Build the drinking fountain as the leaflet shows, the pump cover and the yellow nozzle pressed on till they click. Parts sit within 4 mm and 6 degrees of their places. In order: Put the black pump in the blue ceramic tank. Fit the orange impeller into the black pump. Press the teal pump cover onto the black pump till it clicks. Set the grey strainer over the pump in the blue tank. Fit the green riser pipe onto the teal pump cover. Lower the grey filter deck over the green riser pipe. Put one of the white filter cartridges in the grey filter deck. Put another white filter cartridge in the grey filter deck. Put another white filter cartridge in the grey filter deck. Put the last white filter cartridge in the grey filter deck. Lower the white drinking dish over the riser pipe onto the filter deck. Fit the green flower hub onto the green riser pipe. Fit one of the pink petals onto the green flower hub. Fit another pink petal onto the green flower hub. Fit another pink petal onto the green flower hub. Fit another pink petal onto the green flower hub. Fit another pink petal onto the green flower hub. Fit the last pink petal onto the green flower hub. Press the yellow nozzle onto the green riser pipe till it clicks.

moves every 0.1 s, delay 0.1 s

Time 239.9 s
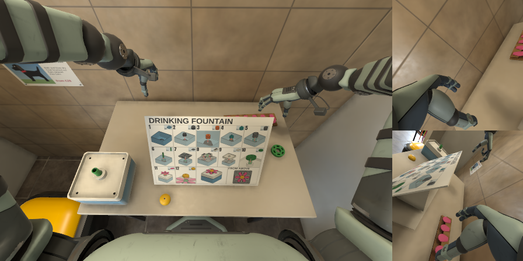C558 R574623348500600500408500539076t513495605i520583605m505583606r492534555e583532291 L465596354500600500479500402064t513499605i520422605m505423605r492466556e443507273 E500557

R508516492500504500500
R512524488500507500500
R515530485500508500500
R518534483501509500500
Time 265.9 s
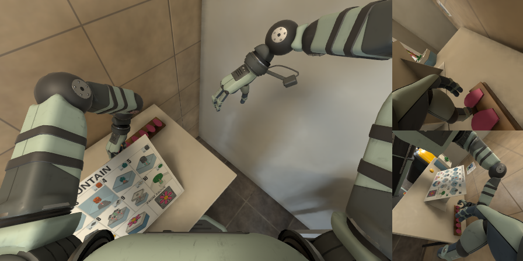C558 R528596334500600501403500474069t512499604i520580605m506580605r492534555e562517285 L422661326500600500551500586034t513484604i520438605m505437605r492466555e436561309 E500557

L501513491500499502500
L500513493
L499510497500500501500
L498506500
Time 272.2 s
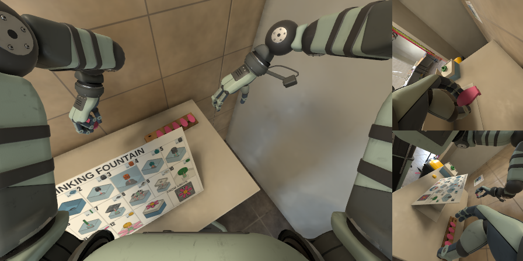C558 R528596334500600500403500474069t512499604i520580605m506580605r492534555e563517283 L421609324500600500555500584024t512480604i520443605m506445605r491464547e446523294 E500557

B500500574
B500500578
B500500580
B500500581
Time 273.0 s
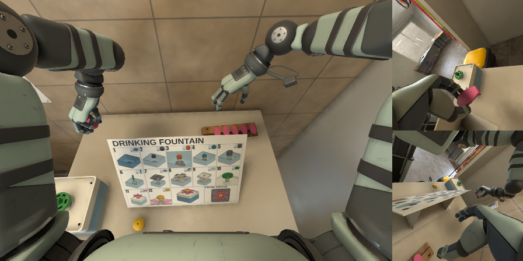C558 R528596334500600500403500474069t512499604i520580605m506580605r492534555e564517283 L421609324500600500555500584024t512480604i520443605m506445605r491464547e447523294 E500557

B500500577
B500500573
B500500570
B500500565
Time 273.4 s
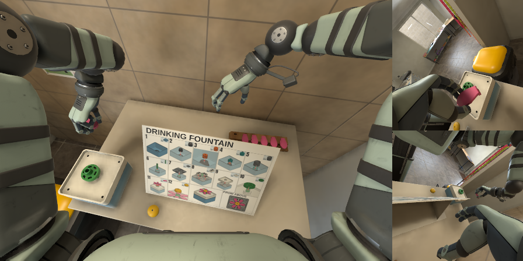C558 R528596334500600500403500474069t512499604i520580605m506580605r492534555e564517283 L421609324500600500555500584024t512480604i520443605m506445605r491464547e447523294 E500557

B500500560
B500500554
B500500547
B500500541
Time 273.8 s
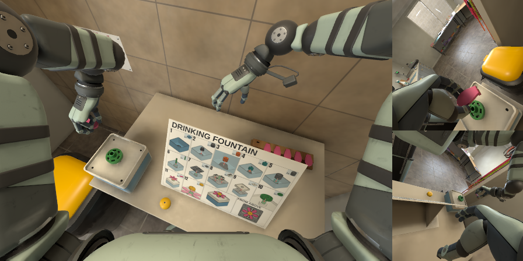C558 R528596334500600500403501474069t512499604i520580605m506580605r492534555e563517284 L421609324500600500555500584024t512480604i520443605m506445605r491464547e446523293 E500557

B500500534
B500500527
B500500520
B500500512
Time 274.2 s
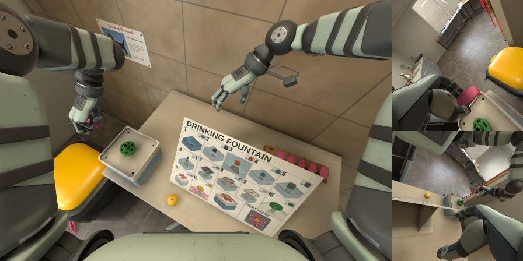C558 R528596334500600501403501474069t512499604i520580605m506580605r492534555e563517284 L421609324500600500555500584024t512480604i520443605m506445605r491464547e445523293 E500557

hold
hold
L503500498
L511504496500497500500
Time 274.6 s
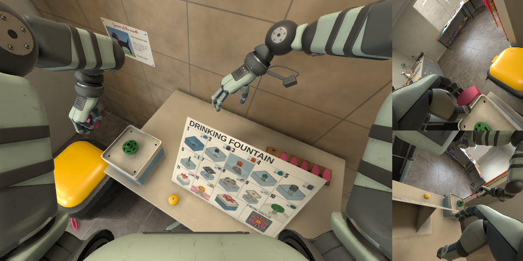C558 R528596334500600501403500474069t512499604i520580605m506580605r492534555e562517285 L421609324500600500555500584024t512480604i520443605m506445605r491464547e445523292 E500557

L521509493500493500500
L532514490500489500500
L541517488500486500500
L546521487500485500500
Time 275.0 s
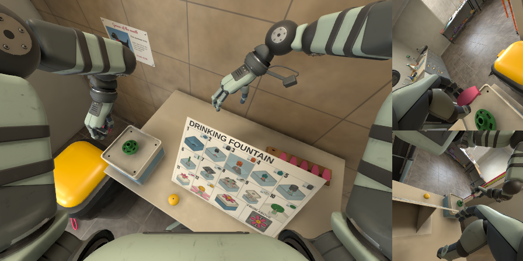C558 R528596334500600501403500474069t512499604i520580605m506580605r492534555e562517285 L432614322500600500544500590024t512480604i520443605m506445605r491464547e444525294 E500557

L546524486500486500500
L539529488500487499500
L529532491500490499500
L516530495500494500500
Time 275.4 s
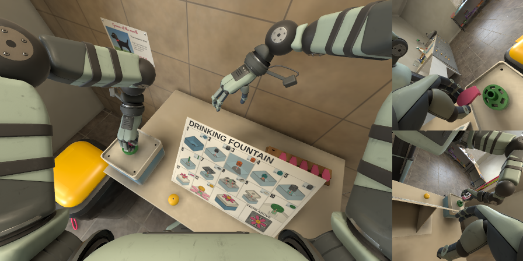C558 R528596334500600501403500474069t512499604i520580605m506580605r492534555e562517285 L450626316500600500525500597024t512480604i520443605m506445605r491464547e438533299 E500557

L506523498
L502512498
L500504498501500499500
hold
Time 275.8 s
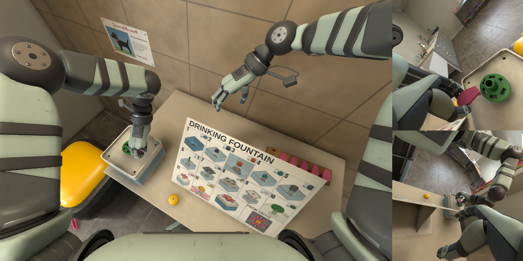C558 R528596334500600500403500474069t512499604i520580605m506580605r492534555e562517284 L454634315500600500522501598024t512480604i520443605m506445605r491464547e437540303 E500557

hold
L500499499
hold
hold
L499499498
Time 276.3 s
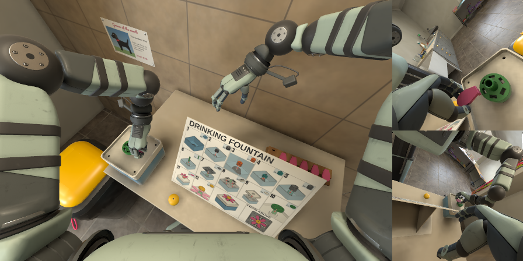C558 R528596334500600501403500474069t512499604i520580605m506580605r492534555e562517285 L454634316500600500522500598024t512480604i520443605m506445605r491464547e437541303 E500557

hold
hold
hold
L497501500498502500500
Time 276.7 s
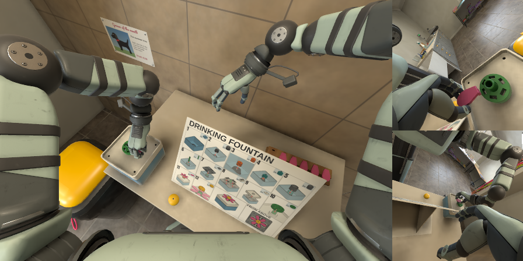C558 R528596334500600501403500474069t512499604i520580605m506580605r492534555e562517285 L453634316500600500522500598024t512480604i520443605m506445605r491464547e436540303 E500557

L495502501496504500500
L495502501496505500500
L496502500497505499500
hold
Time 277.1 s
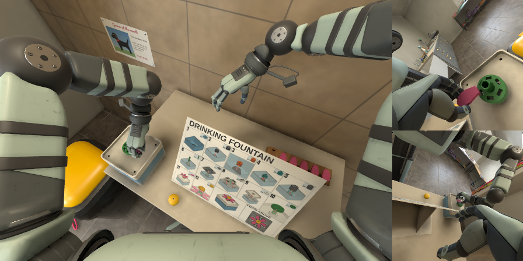C558 R528596334500600501403500474069t512499604i520580605m506580605r492534555e562517285 L452635316500600496526504596024t512480604i520443605m506445605r491464547e440541303 E500557

L499500499
hold
hold
hold
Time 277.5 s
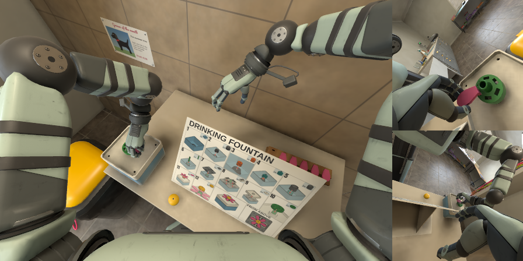C558 R528596334500600501403500474069t512499604i520580605m506580605r492534555e562517285 L451635316501600494529505596024t512480604i520443605m506445605r491464547e441541304 E500557

hold
L499500498
hold
L500500498
L500500498
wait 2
L500500499500500501500
